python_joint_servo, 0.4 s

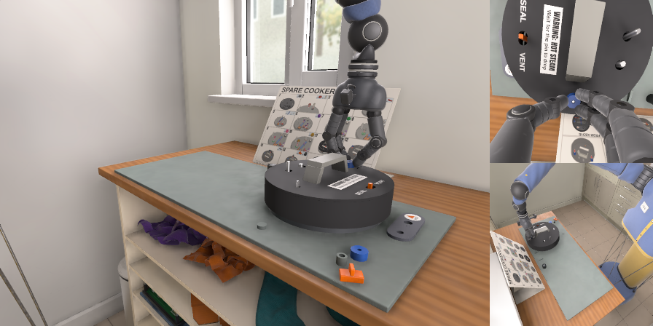R joints 110 29 -123 85 -67 20 35, 879 -213 100, -1 3 -100, -35 93 4, 11, tips 0 -17 176, 15 16 177, -15 17 178. Torso joints 718. Base. Camera 362 -701 278, 43 86 -27, 89 -45 -1
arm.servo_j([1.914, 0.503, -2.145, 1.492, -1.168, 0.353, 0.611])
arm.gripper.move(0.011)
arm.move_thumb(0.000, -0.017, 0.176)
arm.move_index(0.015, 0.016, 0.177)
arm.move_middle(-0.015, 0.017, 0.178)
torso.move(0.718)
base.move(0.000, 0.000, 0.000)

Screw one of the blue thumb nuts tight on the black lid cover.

arm.servo_j([1.902, 0.512, -2.128, 1.495, -1.173, 0.336, 0.798])
arm.gripper.move(0.000)
arm.move_thumb(0.000, 0.009, 0.163)
arm.move_index(0.015, -0.003, 0.169)
arm.move_middle(-0.015, -0.004, 0.169)
